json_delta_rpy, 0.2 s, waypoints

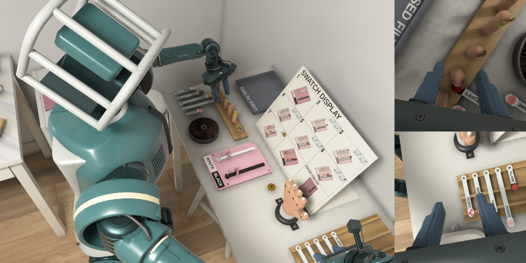R 535 -251 973, -12 52 -84, 98 22 0, 44. L 401 478 840, 22 -29 -93, -83 -56 -2, 44. Base. Camera 147 -567 1930, 9 62 -78, 99 -14 0

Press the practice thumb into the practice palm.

{"left": {"position": {"x": 0.1, "y": 1.0, "z": 0.0}, "rotation": {"roll": 0.0, "pitch": 0.0, "yaw": 0.5}, "grip": 0.26}, "base": {"forward": -0.1, "left": 0.1, "turn_left": 0.0}}
